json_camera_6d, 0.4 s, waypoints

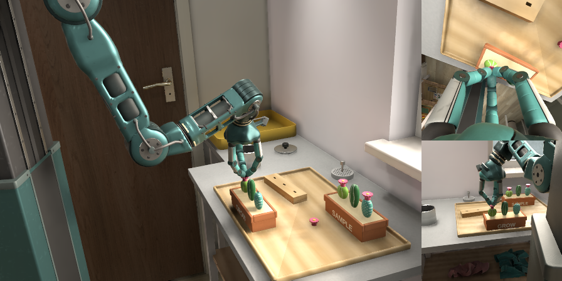R 94 85 1146, 10 93 35, 20 33 -92, 2, tips 0 -9 152, 8 5 152, -8 4 152. Base. Camera 595, -9 -94 -34
{"arm": {"position": [0.094, 0.085, 1.146], "rotation": [0.975, -0.161, 0.153, 0.199, 0.326, -0.924], "gripper": 0.002, "thumb": [0.000, -0.009, 0.152], "index": [0.008, 0.005, 0.152], "middle": [-0.008, 0.004, 0.152]}, "base": [0.000, 0.000, 0.000]}

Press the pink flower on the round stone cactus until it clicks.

{"arm": {"position": [0.100, 0.078, 1.137], "rotation": [0.976, -0.152, 0.155, 0.197, 0.322, -0.926], "gripper": 0.043, "thumb": [0.000, -0.027, 0.153], "index": [0.024, 0.014, 0.153], "middle": [-0.028, 0.016, 0.153]}, "base": [0.000, 0.000, 0.001]}
